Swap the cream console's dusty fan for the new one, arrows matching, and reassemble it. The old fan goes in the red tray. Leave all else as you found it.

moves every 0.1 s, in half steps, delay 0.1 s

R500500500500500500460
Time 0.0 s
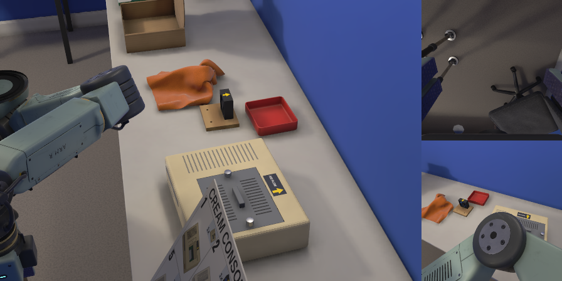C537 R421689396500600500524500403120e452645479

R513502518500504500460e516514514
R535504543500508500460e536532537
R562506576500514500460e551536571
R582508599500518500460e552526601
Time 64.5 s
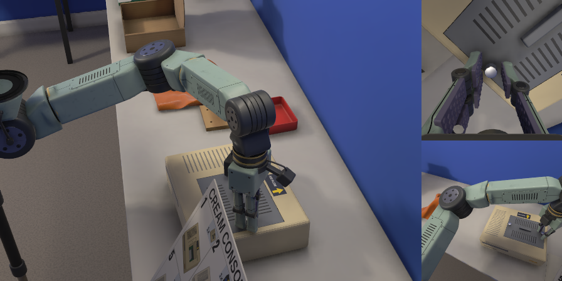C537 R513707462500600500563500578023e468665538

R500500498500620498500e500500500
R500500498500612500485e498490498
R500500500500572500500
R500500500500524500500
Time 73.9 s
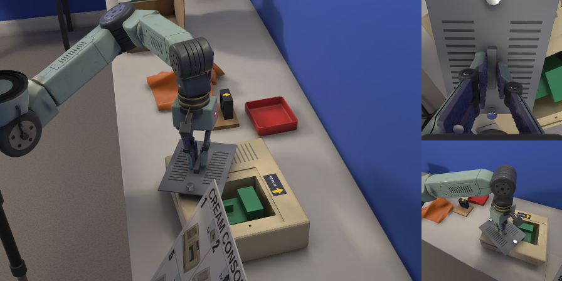C537 R486701503501600500597499474011e442660580

R469502533500520502500
R474510526500518500500
R481520519500514500500e475502522
R488526512e478488513
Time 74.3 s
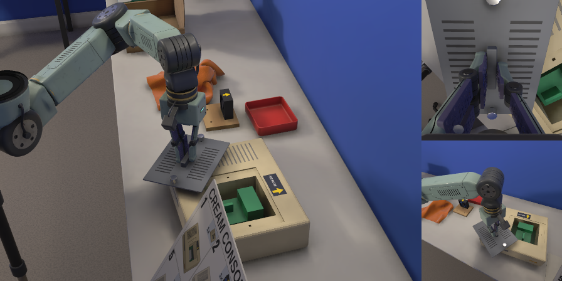C537 R480703509501600499593499462011e437662586

R495522505e485484506
R500514500500500500500e494492501
hold
hold
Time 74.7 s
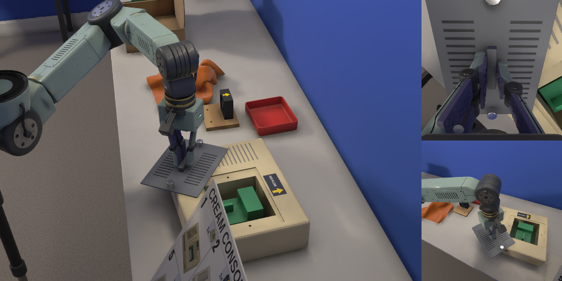C537 R480706509500600500592500461011e435660586

hold
R500500500500500500520
hold
hold
hold
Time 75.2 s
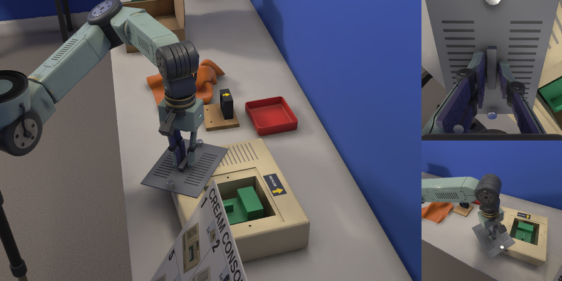C537 R480706509500600500592500461023e435660587

hold
hold
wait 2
R500480500
R503462495500504500500
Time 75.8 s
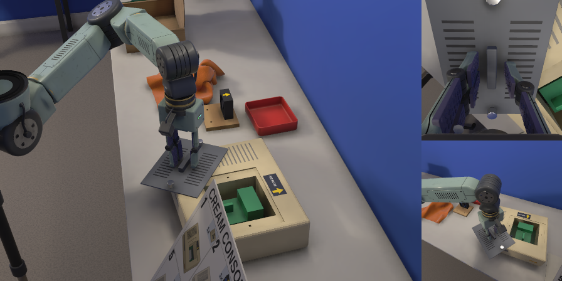C537 R480706509500600500592500461031e435659586

R520458473500524500500
R540468445502548500500
R562484416502570500500
R574494398500586500500
